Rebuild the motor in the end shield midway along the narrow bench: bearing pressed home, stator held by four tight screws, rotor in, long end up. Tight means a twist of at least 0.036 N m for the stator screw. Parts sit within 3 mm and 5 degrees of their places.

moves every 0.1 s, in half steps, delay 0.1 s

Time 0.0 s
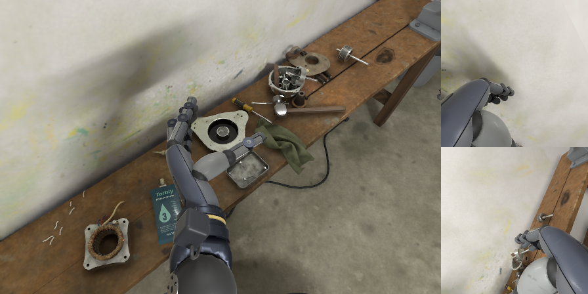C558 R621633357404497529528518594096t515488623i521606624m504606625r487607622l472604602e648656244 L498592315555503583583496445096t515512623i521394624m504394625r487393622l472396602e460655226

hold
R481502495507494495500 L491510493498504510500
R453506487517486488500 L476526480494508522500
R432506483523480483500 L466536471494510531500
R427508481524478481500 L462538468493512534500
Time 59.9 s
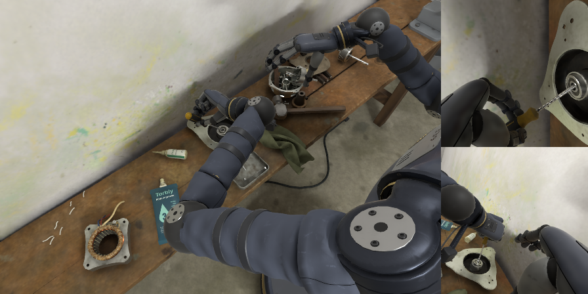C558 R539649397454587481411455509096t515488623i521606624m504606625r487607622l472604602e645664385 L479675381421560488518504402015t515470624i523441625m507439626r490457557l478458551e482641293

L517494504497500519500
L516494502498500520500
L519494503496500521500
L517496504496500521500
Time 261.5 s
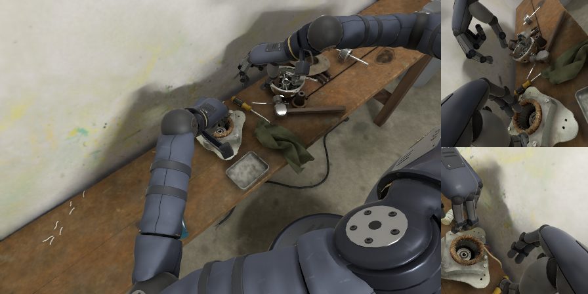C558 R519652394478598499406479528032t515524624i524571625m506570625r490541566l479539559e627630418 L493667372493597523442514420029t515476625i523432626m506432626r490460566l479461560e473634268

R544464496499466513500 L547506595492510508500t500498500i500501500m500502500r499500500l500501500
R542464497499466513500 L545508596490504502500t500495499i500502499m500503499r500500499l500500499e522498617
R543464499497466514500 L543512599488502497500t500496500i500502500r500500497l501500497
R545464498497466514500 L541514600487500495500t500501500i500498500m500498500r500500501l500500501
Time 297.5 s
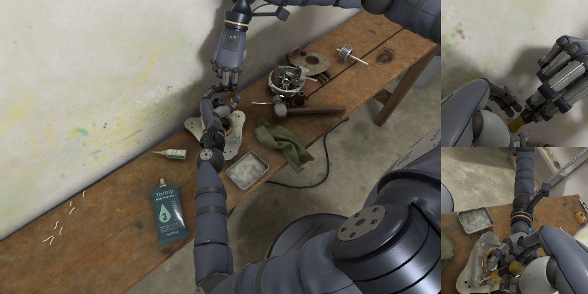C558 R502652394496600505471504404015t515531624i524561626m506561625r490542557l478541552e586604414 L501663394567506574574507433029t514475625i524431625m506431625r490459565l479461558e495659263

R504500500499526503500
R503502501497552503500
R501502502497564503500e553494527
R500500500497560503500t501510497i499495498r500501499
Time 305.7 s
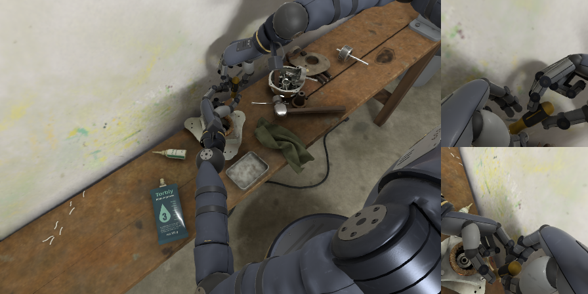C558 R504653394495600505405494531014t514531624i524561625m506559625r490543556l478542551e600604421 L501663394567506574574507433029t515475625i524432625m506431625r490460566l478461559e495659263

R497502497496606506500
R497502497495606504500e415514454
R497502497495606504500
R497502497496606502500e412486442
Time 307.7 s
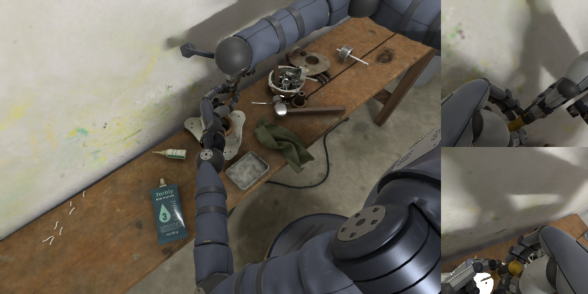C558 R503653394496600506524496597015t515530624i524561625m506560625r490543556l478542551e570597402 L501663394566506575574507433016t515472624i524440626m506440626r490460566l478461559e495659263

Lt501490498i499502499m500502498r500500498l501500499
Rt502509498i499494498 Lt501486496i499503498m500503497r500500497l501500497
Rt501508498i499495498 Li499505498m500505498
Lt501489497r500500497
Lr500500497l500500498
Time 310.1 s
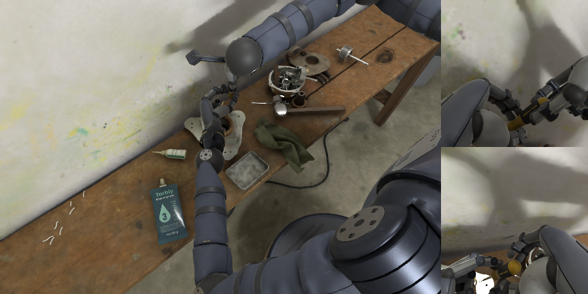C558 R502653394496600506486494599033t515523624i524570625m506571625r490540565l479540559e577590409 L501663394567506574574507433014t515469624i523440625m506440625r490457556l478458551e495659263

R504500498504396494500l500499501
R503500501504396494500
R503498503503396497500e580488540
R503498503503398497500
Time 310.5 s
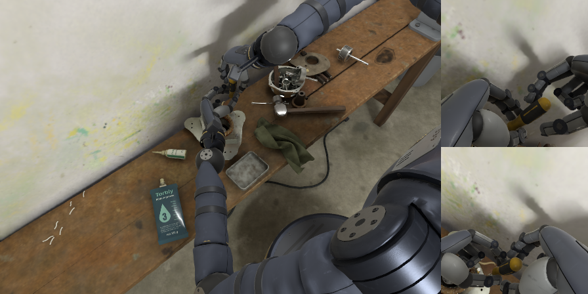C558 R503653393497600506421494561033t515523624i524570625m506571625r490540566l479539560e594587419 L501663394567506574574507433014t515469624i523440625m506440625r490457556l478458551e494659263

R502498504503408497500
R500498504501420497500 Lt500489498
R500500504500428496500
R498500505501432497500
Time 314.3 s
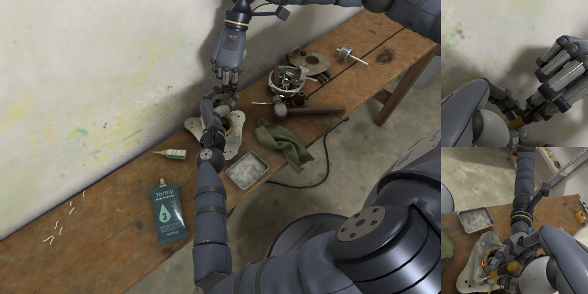C558 R502652394496600505471504404015t515531624i524561626m506560625r490540562l479539556e586603414 L501663394567506574574507433014t515469624i524440625m506439625r490457556l478458551e494659263

R500500500t501507498r500500497l500500498 Lt500502500i500498500m500498500
Rl500500498 Lt500503500i500497500m500497500
Rt501508498r500501497l500500498 Lt500504500i500496500m500495500
Lt500505500i500494500m500494500r500501502l500501501
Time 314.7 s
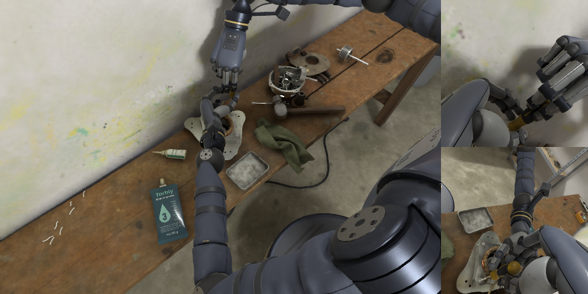C558 R502652394496600506471504405014t515530624i524560625m506559625r490540559l479539553e586603414 L501663394566506574574507433020t515472625i524437625m506437625r490457556l478458551e494659263

Lt500503500r500502506l501502505
Rm500497499r499501499l500501499 Lr500502504l500502504
Lr500502507l501502504
Lr500501505l501501505
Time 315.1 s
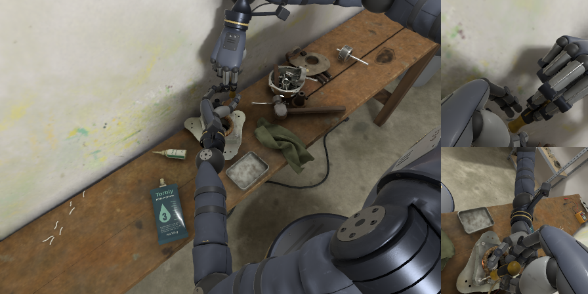C558 R502652394496600506471504404015t515530624i524561625m507559625r490541557l479540552e586603414 L501663394566506574574507433029t514475625i524432625m506431625r490459560l478460555e494659263

Rr500501499l500501499 Ll501500504
Lr500500502
R502500499t501509498r500502499l500501499 Lr500500501
R504500498498510501500
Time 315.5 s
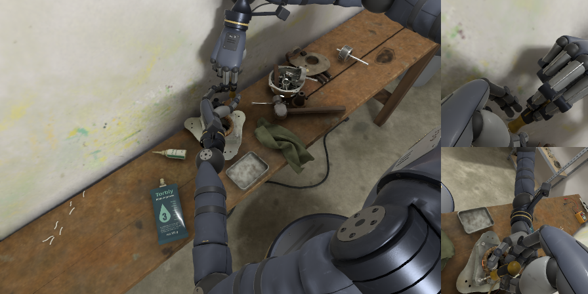C558 R502652394496600506471504404015t515530624i524561625m507559625r490542556l478541551e586603414 L501663394567506574574507433029t514476625i524432625m506431625r490460565l479461559e494659263

R504502500499548503500e550496526
R505502502498584505500i499494499
R505500502496592506500t501509497m499496498e574470536
R504502500496584506500t501510497i499494498
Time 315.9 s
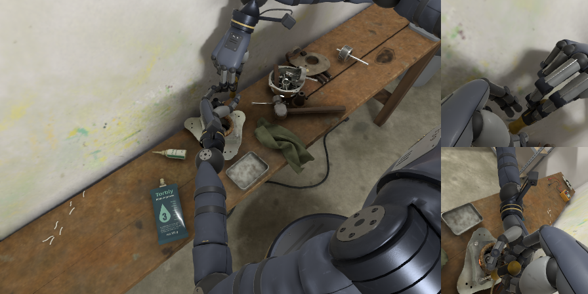C558 R503652394496600506435502424014t515531624i524561626m507559625r490543556l478542551e598600420 L501663394567506574574507433029t514476625i524432625m506431625r490460566l479461559e494659263

R503504501495578504500
R501502497495574504500e528478510 Le500498500
R503502497495572504500m500497499
R503502497497572503500e503496501 Le502500499
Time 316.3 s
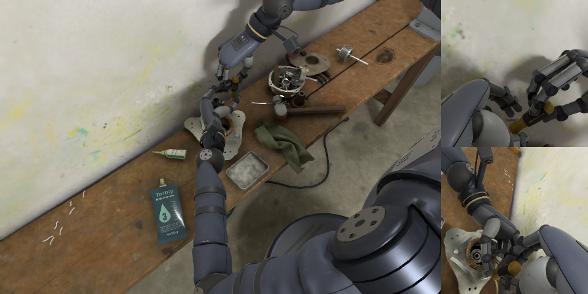C558 R503652394496600505404498471014t515531624i524560625m506559625r490543556l478542551e604594423 L501663394566506574574507433029t514476625i524431625m506431625r490460566l479461559e494659263

R502502499497576503500
R499502498498580505500
R497502497496588506500
R497502497496598506500e440514476
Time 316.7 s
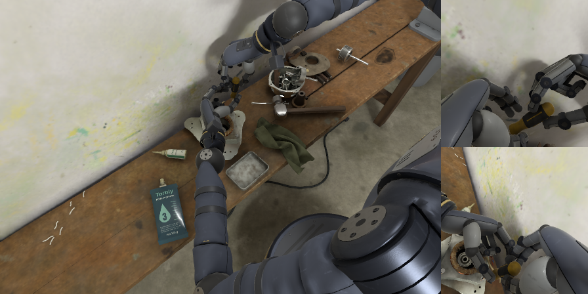C558 R504652394496600505404494527014t515531624i524560625m506559625r490543556l478542551e600596421 L501663394567506574574507433029t514476625i524432625m506431625r490460566l479461559e494659263

R497502497495606504500
R496502495495610504500e410516453
R497502497495610504500
R497502497497610503500e413518439
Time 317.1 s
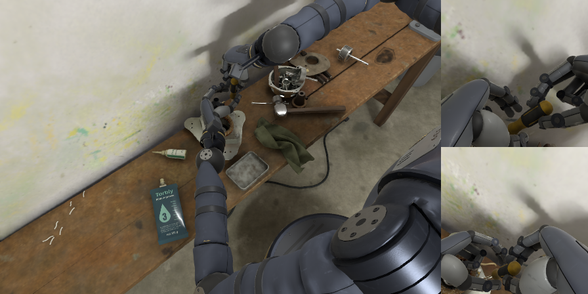C558 R503652393494600505451493587014t515531624i524560625m506559625r490543556l478542551e583600413 L501663394567506574574507433029t514476625i524432625m506431625r490460566l479461559e494659263

R497502497494610502500e413492433
R497502497494610502500e418464431
R498500501496586502500e442470446
R502500506498542501500
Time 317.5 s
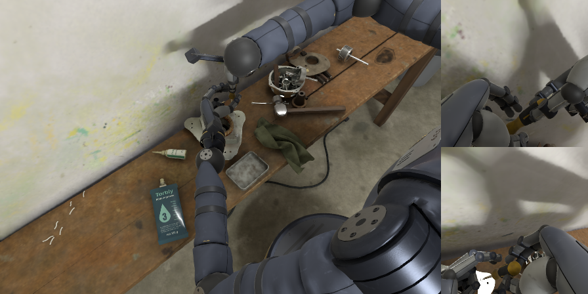C558 R502652393495600505527496596014t515531624i524560625m506559625r490543556l478542551e568596400 L501663394567506574574507433029t514476625i524432625m506431625r490460566l479461559e495659263

hold
R504500505500502500500
hold
Rt503511497m500497499
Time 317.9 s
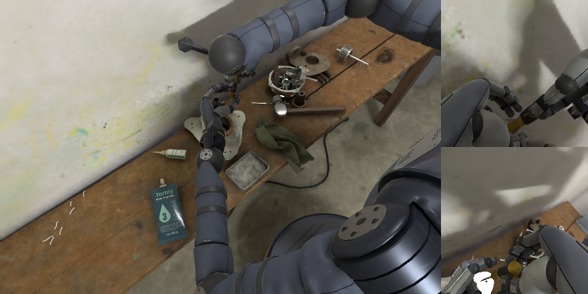C558 R503652394495600506538497592014t515531624i524560625m506559625r490543556l478542551e568596400 L501663394567506574574507433029t514476625i524432625m506431625r490460566l479461559e495659263

hold
Lt501493500i500505500m500505500
hold
Li500505500m500505500
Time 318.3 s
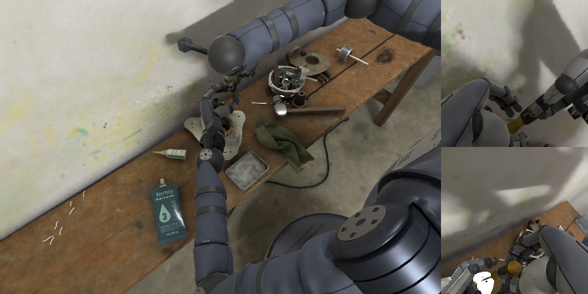C558 R503652394495600506538496593014t515531624i524561625m506559625r490543556l478542551e568596400 L501663394567506574574507433024t515473625i524434625m506434625r490460566l479461559e495659263

Lt500497500i500505500m500505500
Lt500500499i500505500m500505500
R500502500 L500500500i500505500m500505500
Lt500497499i500501499m500501499
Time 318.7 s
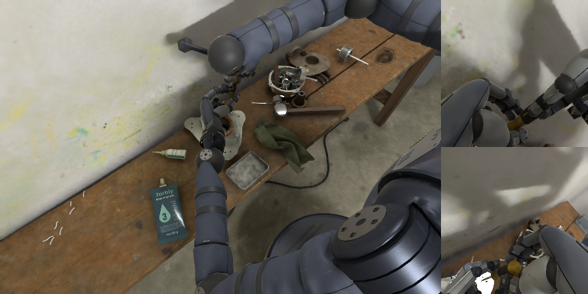C558 R503652394495600506538496593014t515531624i524561625m506560625r490543556l478542551e568596400 L501663394566506574574507433016t515471625i524439626m506439626r490460566l479461559e495659263

Lt500491498i499502499m500502498
Lt501487498i499503499m500503498r500500497l500500498
Lt501486497i499505499m500505498l501500497
Lt501488497i499506498m500506498r500500497
Lr500500497l501499497
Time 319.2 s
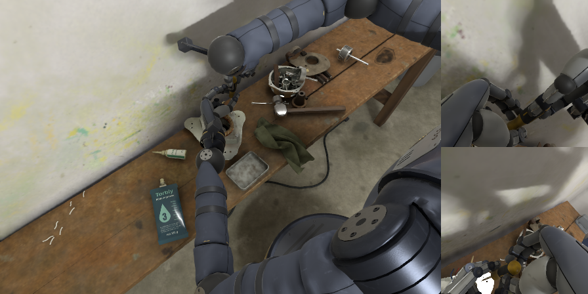C558 R502652394495600506538496593014t516531624i524561625m506560625r490543556l478542551e568596400 L501663394567506574574507433014t515468625i524439626m506439625r490460563l479461557e495659263

hold
Lr500500497l500500498
Lr500499497l500500498
Rt501505499i499496499m500499500
Rt500499500i500499500m500499500 Lr500499497l500499498
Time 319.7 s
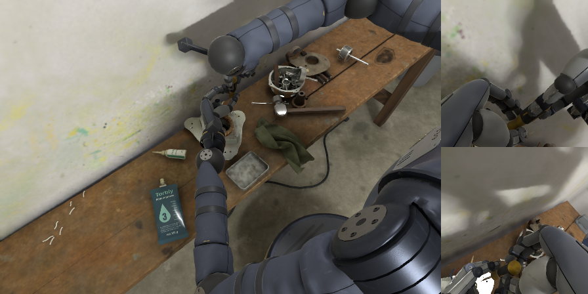C558 R502652394495600506538496593014t516531624i524561625m506560625r490543556l478542551e568596400 L501663394567506574574507433014t515468625i524440625m507439625r490459559l479460553e495659263

Rt500498500i500502500m500502500
Rt500497500i500503500m500503500
Rt500497500i500504500m500505500 Lr500499499l500499499
Rt500493500i500508500m500509500r500499502l500499501
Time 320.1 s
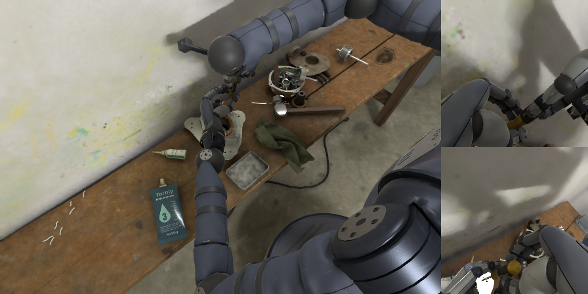C558 R502653394495600506538496593021t515528624i524564625m506563625r490543556l478542551e568596400 L501663394566506574574507433014t515468625i524440625m507439625r490459557l478459552e495659263

Rt500496500m500508500r500500504l501498505
Rt500497500r500499504l500499504 Lr499499499
Rr500497504l501498504
Rr500497504l501499504
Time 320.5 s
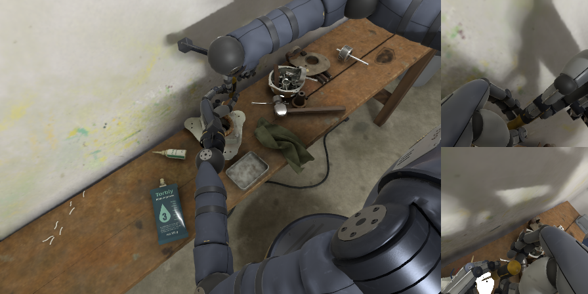C558 R502653394495600506538496593032t515523624i524570625m506570625r490542560l478540555e568596400 L501663394566506574574507433014t515468625i524440625m507439625r490458556l478458551e495659263

Rr500499504l501499504
R500498500r500501503l500501503
R500498500501476497500r500500502l500500501e509472511 Le500502500
R501498497503432497500r500500502l500500501e534450533
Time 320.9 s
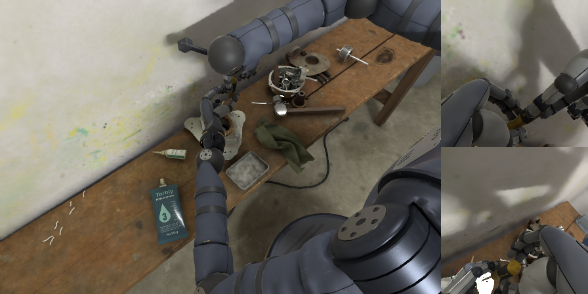C558 R502653394496600506531496595032t515523624i524571625m506571625r490541565l478539559e568594400 L501663394567506574574507433014t515468625i524440625m507439625r489458556l478458551e495659263

R503498497504402494500
R506500498504394494500
R504500500504392494500
R504500500504392494500
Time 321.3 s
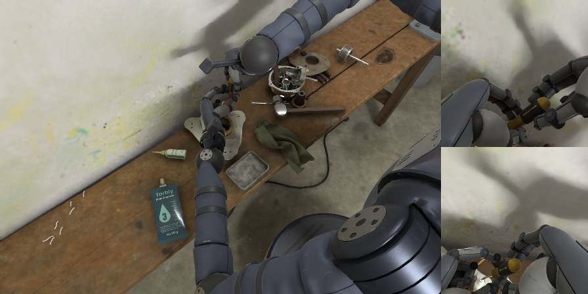C558 R503653393496600506457493590033t515523624i524571625m506571625r490540566l478539560e581587411 L501663394567506574574507433014t515468625i524440625m507439625r489458556l478458551e495659263

R504500500504392494500e587490550
R503500503502392495500e583488541
R502498504503398497500
R500498504503412497500e549486518
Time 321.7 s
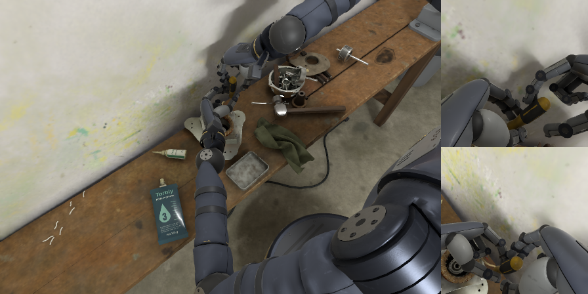C558 R504653393497600506406495533033t515523624i524571625m506571625r490540566l478539560e598585420 L501663394567506574574507433014t515468625i524440625m507439625r489458556l478458551e495659263

R500500504501422497500
R500498504501430497500
R498498505501434497500
R498498505501438497500
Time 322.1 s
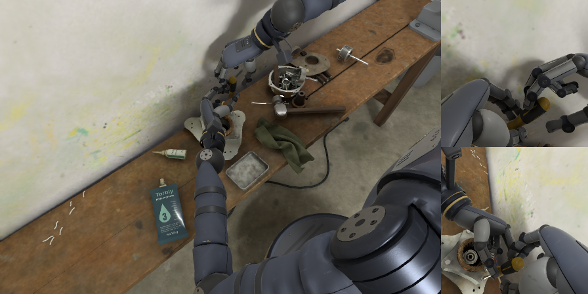C558 R504653394496600506402498480033t515523624i524571625m506571625r490540566l478539560e602583421 L501663394566506574574507433014t515468625i524440625m507439625r489458556l478458551e494659263

R497500503503438497500e500550504
R497500503503430497500e489584500 Le502500499
R499500503503422497500e472598490
R499500503503414497500e456580478
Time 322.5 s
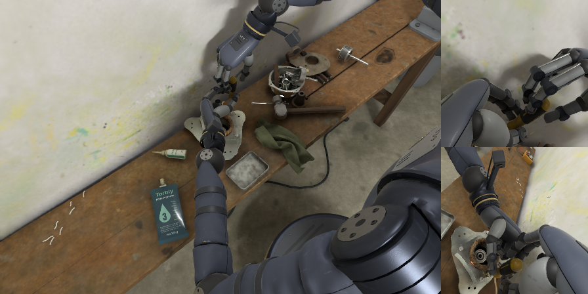C558 R503652395496600506424501435033t515523624i524571625m506571625r490540566l478539560e599598421 L501663394566506574574507433014t515468625i524440625m507439625r489458556l478458551e495659263

R497502503505402496500
R495500498505414496500
R495498493503452497500
R499500494
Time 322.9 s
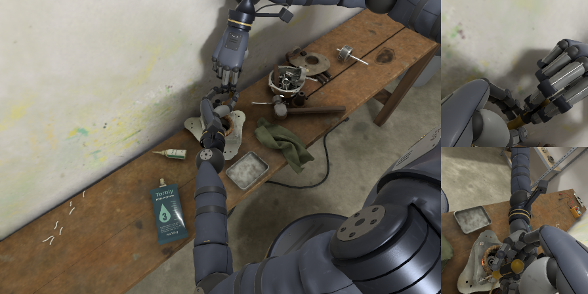C558 R502653394496600505470503405033t515523624i524571625m506571625r490540566l478539560e587604414 L501663394566506574574507433014t515468625i524440625m507439625r489458556l478458551e495659263

R501500497
hold
hold
hold
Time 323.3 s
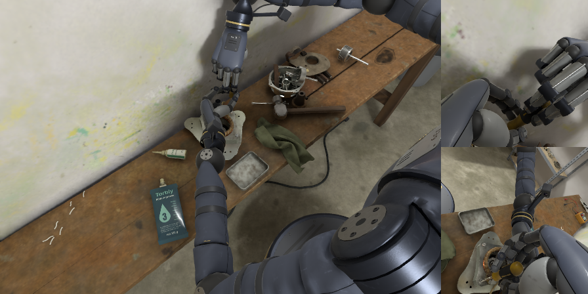C558 R503653394496600505471504404033t515523624i524571625m506571625r490540566l478539560e586604414 L501663394567506574574507433014t515468625i524440625m507439625r489458556l478458551e495659263

R496498502t500501500i499499500m500499500
R494498502t500505499i499497499m500497499r500500499l501500499
Rt500501500i500499500m500499500r500499500l501500500
Rt500504499i500497499m500498499r500500499l500500499
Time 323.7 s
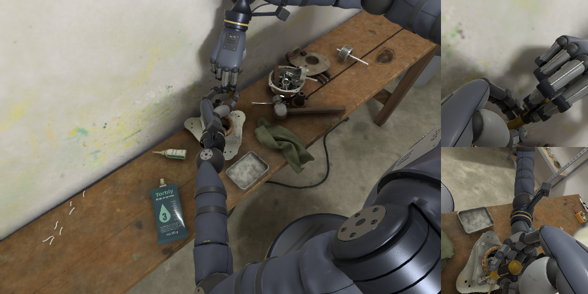C558 R502652394496600506471504404028t515526624i523569625m506569625r490540565l479539559e585604414 L501663394566506574574507433014t515468625i524440625m507439625r489458556l478458551e495659263

Rt500500501i500500501m500500501r500500501l500500501
Rt500502500i500499500m500499500r500501500l500501500
R501500502t500500501i500499501m500498501r500500501l500500501
Rt500503500i500495500m500495500
Rt500503500i500495500m500495500
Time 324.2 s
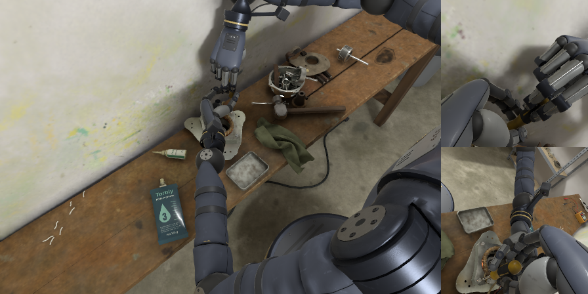C558 R502652394496600506471504404024t515527624i524567626m506566626r490540566l479539560e585604414 L501663394567506574574507433014t515468625i524440625m507439625r489458556l478458551e495659263

Rt500504500i500494500m500494500
Rt500503500i500494500m500495500
Rt500503501i500499500m500495500
Rt500499500m500494499
